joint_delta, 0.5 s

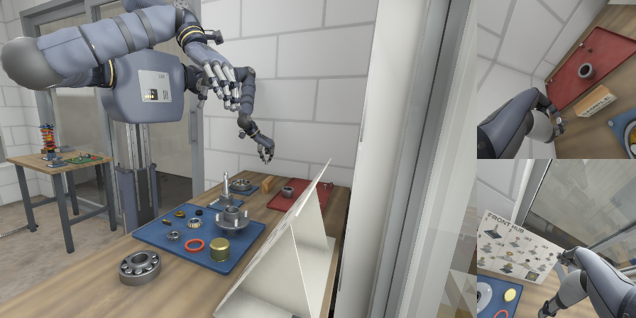R joints 82 31 -63 106 -126 99 -118, 567 -101 419, 0 0 -100, 100 0 0, 96, tips 15 -12 123, 21 106 124, 4 106 125, -13 107 122, -28 104 102. L joints -24 102 -30 132 8 -62 101, 319 468 144, -11 29 -95, -93 -36 -1, 4, tips 15 -32 125, 16 -59 126, 6 -44 67, -10 -41 60, -21 -40 54. Torso joints 819. Base. Camera 965 -471 426, -65 72 -24, 74 67 2

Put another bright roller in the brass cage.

R499500500498500498498500 L483219484538333366294496t502493498i500507498m500500501r500500501l500500500 B500500500
